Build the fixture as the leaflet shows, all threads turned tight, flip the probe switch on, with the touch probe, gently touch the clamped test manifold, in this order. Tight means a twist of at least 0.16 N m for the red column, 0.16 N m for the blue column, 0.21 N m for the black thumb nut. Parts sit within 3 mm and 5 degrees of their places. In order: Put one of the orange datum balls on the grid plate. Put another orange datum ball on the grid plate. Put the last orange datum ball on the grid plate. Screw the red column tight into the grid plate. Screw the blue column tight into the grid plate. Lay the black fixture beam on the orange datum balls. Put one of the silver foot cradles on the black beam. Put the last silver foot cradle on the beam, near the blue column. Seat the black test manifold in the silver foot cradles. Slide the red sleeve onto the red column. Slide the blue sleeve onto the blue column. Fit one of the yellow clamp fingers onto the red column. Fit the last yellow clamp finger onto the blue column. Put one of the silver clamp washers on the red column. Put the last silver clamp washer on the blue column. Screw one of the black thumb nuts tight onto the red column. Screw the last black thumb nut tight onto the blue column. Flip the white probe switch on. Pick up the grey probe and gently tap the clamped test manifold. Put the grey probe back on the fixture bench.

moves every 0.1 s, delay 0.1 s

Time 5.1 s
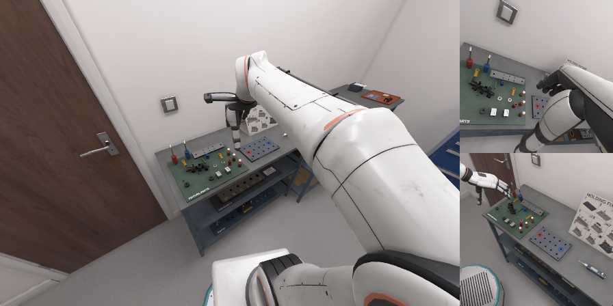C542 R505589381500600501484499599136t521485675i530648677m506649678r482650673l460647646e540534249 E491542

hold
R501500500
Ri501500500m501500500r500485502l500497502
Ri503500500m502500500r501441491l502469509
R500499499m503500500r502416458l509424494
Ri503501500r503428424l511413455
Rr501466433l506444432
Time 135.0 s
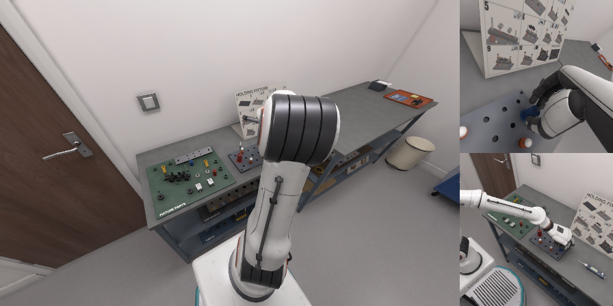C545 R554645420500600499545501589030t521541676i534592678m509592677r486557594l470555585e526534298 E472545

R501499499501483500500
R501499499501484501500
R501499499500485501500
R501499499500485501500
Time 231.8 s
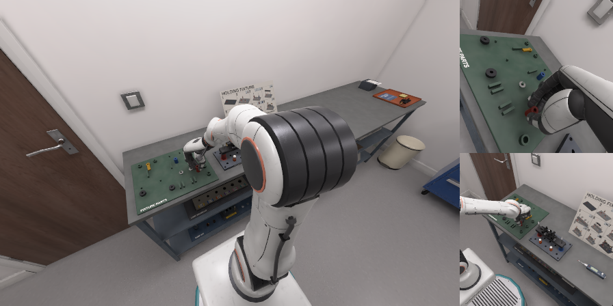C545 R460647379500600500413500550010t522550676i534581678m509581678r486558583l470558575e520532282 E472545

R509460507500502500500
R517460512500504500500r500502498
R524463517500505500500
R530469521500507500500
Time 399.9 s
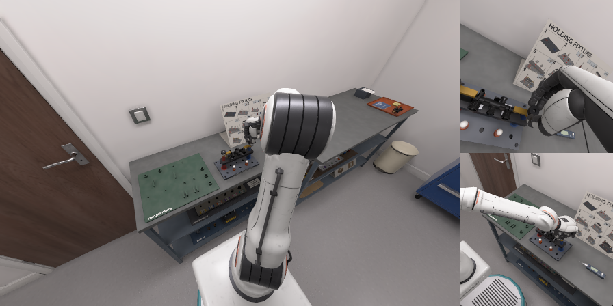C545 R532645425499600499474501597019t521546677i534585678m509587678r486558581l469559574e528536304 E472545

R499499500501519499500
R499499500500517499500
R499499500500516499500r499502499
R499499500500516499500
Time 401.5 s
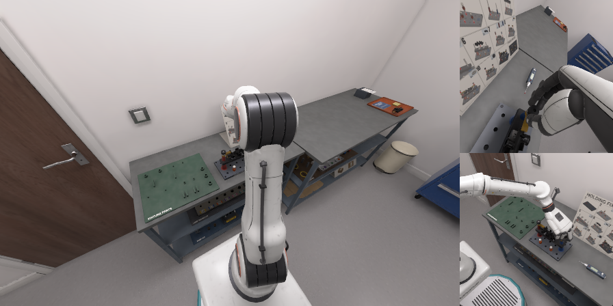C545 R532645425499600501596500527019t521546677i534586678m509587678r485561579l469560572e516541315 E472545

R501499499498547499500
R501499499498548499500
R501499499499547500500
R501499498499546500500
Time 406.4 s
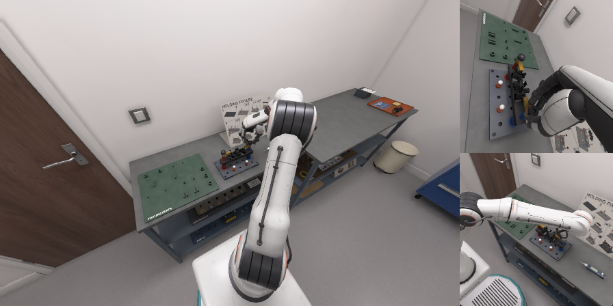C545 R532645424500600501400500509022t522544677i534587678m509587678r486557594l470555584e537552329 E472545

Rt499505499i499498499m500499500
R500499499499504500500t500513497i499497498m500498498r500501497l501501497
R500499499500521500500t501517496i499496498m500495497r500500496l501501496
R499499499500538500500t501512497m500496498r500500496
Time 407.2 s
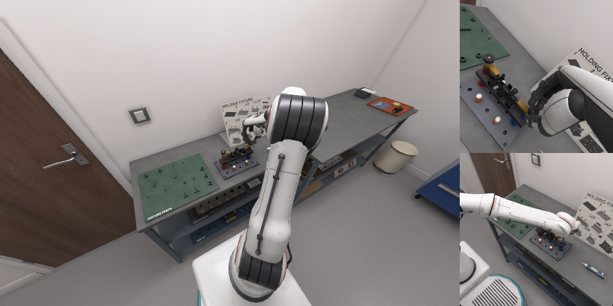C545 R532645425499600498435501576019t521545677i534585678m509586677r486557586l470557578e532540313 E472545

R499498499502532499500r500501496l500501497
R499498499502526499500r500501496l500501497
R499498499501521498500
R499498499501519498500r500501497l500501497
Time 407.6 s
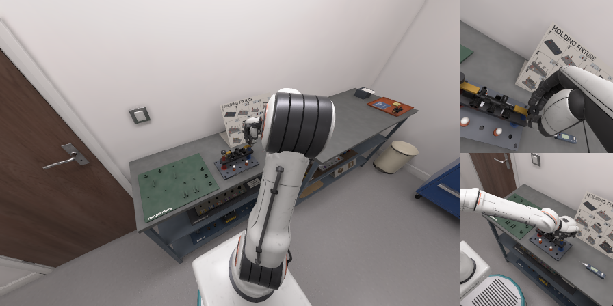C545 R532645425499600499469501595019t521546677i533585678m508586677r486558582l469559574e528537305 E472545

R499499499501518499500
R499499500501518499500t503515496r499502498
R499498500500517499500
R499498499500516499500
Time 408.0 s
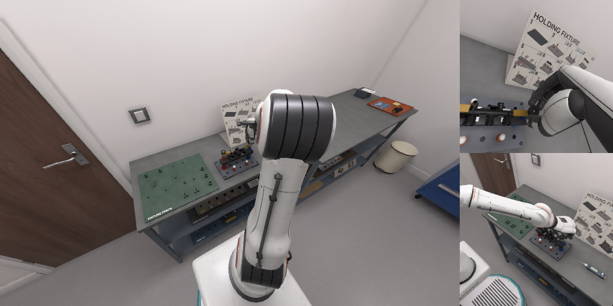C545 R531645425499600500497500600019t521546677i533585678m508586678r486559580l469559572e526535301 E472545

R499499500500516499500
R499499500500516499500
R499498499500516499500
R499499499500517499500
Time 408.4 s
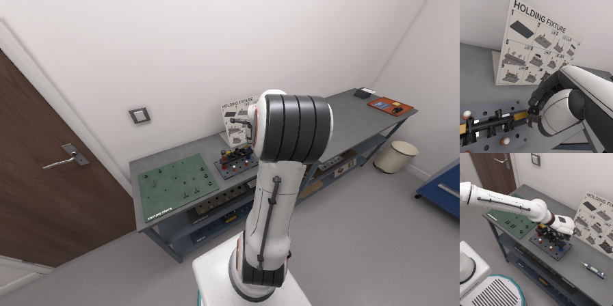C545 R531645425499600500524501597019t521546677i533585678m508587678r486560580l469560572e523535299 E472545

R499499500500519499500
R499499500499522499500
R499499500499523499500
R499499500500524498500
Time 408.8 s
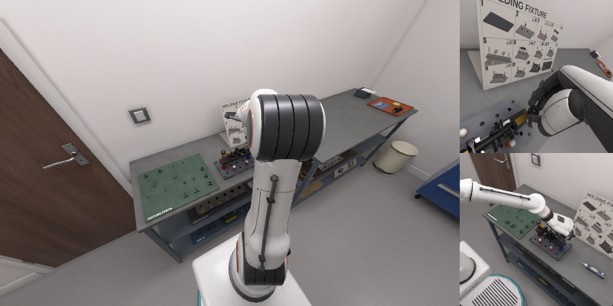C545 R531645425498600500550501586019t521546677i533585678m508587678r485560580l469560572e522535300 E472545

R499499499500532498500
R500499499499541499500
R500498500499545499500
R500498500498546499500
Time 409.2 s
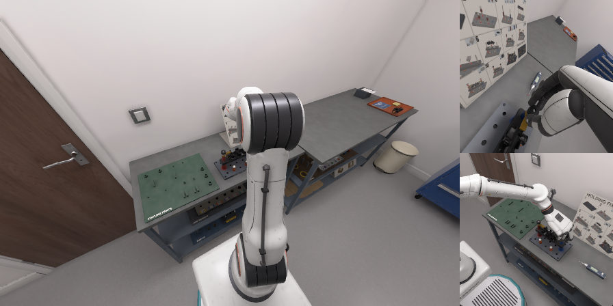C545 R532645425499600501587501549019t522546677i534586678m508587678r485560580l469560572e518538308 E472545

R500498500498547499500
R500498499499548499500
R501498499499548499500
R501498499498547500500
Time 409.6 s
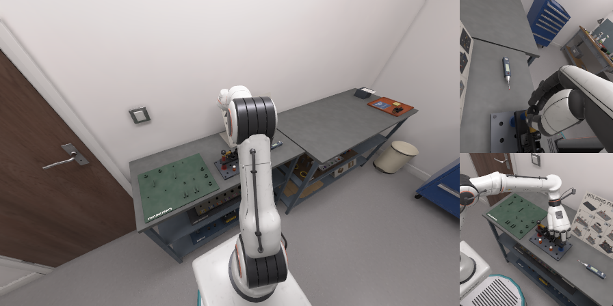C545 R532645425500600502596500470019t522546677i534586678m508586678r485560580l469560572e513551330 E472545

R501498499498546500500
R501498498499545500500
R500499498499534500500
R500499498499516501500
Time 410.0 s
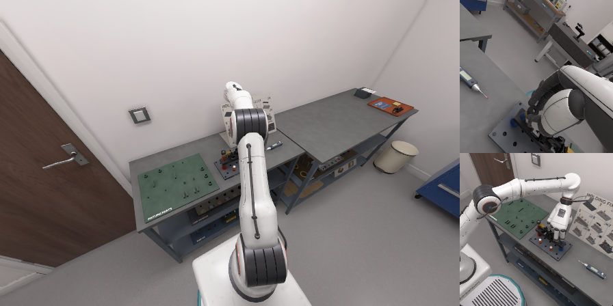C545 R532645424501600500560500420019t522546677i534585678m508586678r485560580l469560572e516567345 E472545

hold
hold
R500498498500501500500t501511497i499494498m500496498r500501500
Rt500504499i500498499m500499499
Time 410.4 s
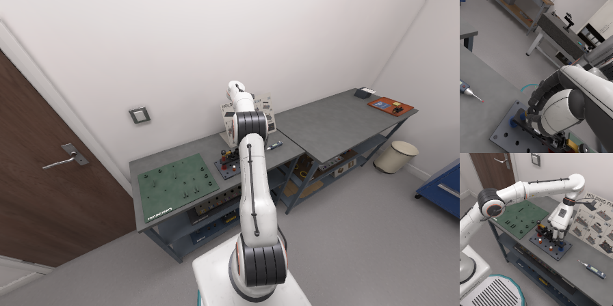C545 R532645425500600500556500417019t522546677i534585678m508586678r486560580l469560572e516568346 E472545

R500498498500501500500t500499500i500501500m500501500r500499500
R500498498500498500500t500499500i500502500m500501500r500499500
R500498498500482500500t500499500i500502500m500502500
R500498498500465501500t500498500i500503500m500503500
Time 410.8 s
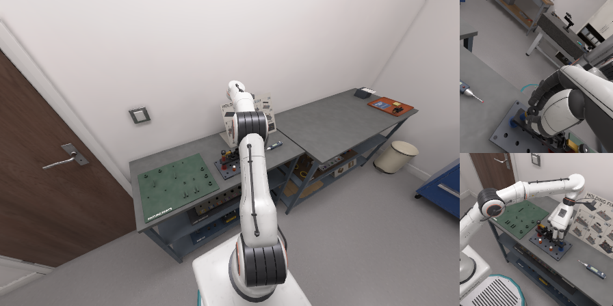C545 R532645424500600500565500424023t522543677i534587678m508588678r486559580l469559572e515566344 E472545

R498498498500457501500t500496500i500506500m500505500r500500502l500499502
R499498499501455500500t499497499i500505500m500503500r500497504l501496504
R498498499501453500500i500503500r500498508l500499506
R499498499501452500500t499501500l502497506
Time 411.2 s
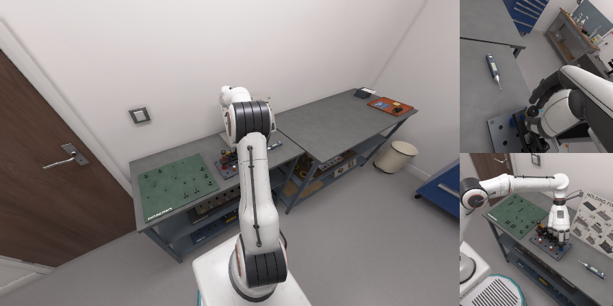C545 R532645425499600499596500473031t522540677i534593678m508592678r486558583l469557575e513554333 E472545

R499498499502452500500i500499500r500500504l501499508
R499498498502453500500r500500503
R499498498501453501500r500500503
R499498498501453501500r500500503l500500502
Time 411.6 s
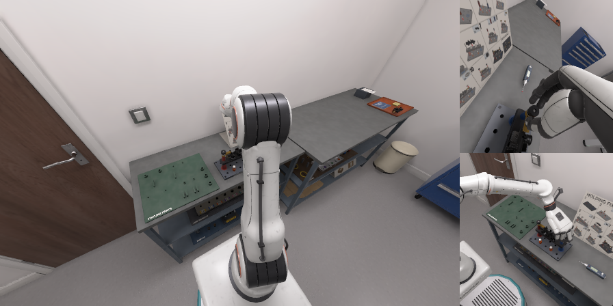C545 R531645425500600498585501552030t521541677i534592678m508592678r486557590l470555583e517539311 E472545

R500498498502460501500r500500503
R501498498502469501500r500500503
R501498499502474501500
R500498499502476501500
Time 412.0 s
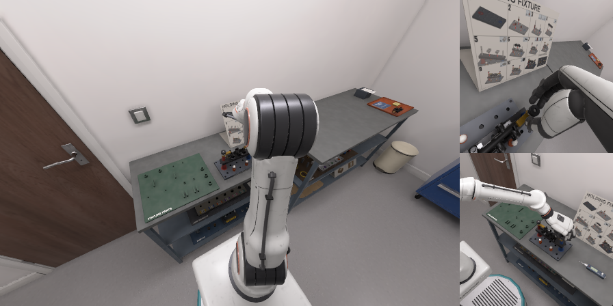C545 R531645425500600498552501586030t521541677i534592678m508592678r486557593l469555584e521536302 E472545

R501498499501479501500
R502498499501482501500
R501499500501483501500
R501499500501484501500
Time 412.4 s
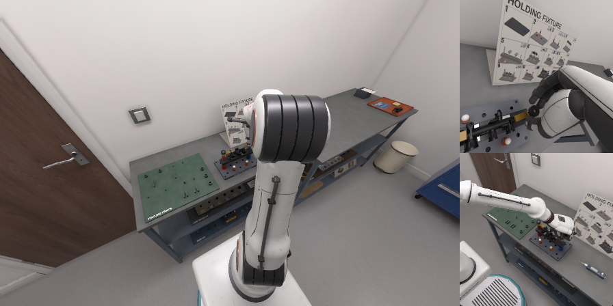C545 R531645425500600499523501597030t521541677i534592678m508592678r486557594l469555585e523535299 E472545

R501499500501484501500
R501499499501484501500
R501499499500483501500
R501499499500482501500
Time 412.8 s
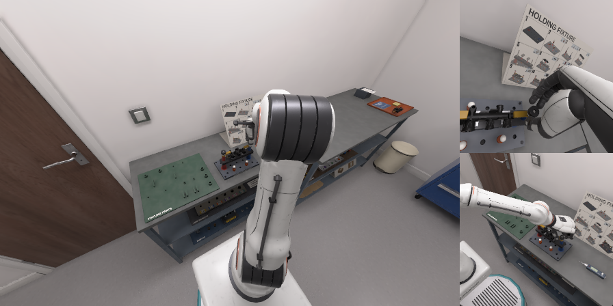C545 R531645425501600500498500600030t521541677i534592678m508592678r486557594l469555585e525535300 E472545

R501500499500482501500
R501499500500482501500
R500499500500482501500
R500499500501480501500
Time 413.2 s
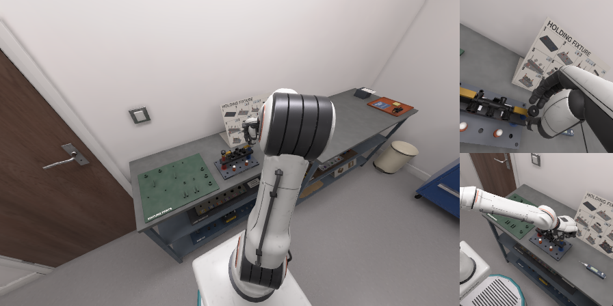C545 R532645425501600499471501596030t521541677i534592678m508592678r486557594l469555585e527536303 E472545

R500499499500474501500
R501499499500470501500
R500500500500467502500
R500500499499460502500
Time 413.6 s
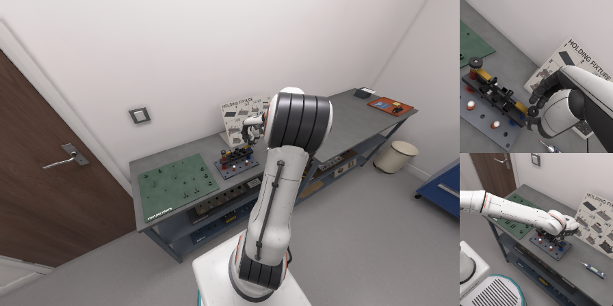C545 R532645425501600501435500576030t521541677i534592678m508592678r486557594l469555585e531539310 E472545

R501500499499454501500t500506500i500495500m501496501
R501500500499453501500i500494500
R501500499498460501500t500506500i500494500m500495500
R500500499498477501500t500500499i500494499m500494499
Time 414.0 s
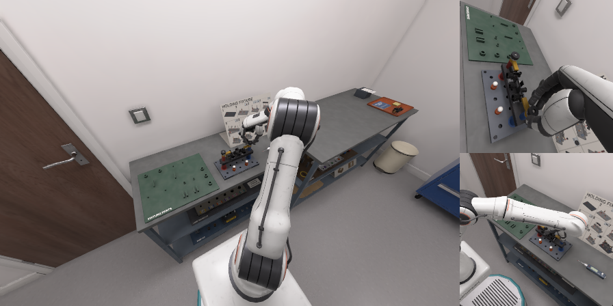C545 R532645424501600502402501518023t522544677i534587678m509588679r486557594l469555585e536549325 E472545

R499500500498492501500t499503499i500498499m500498499
R499500499498498500500t499509498i499497499m500497499r500500499l501500499
R500500499499505500500t500516496i499495499m499495498r500500496l501501496
R500499499500523500500t500519495i498493498m499493497
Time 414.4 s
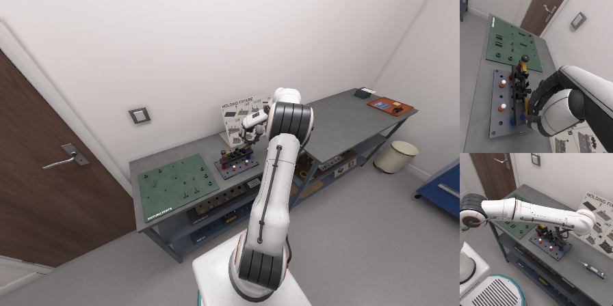C545 R532645424500600500400500506020t522544677i534585678m509586678r486557593l470555584e538554332 E472545

R499499499500540500500r500500496l501501496
R499499499500547500500r500500496l501501496
R499499499501547499500i499493498r500500496
R499499499502542499500r500501496l500501497
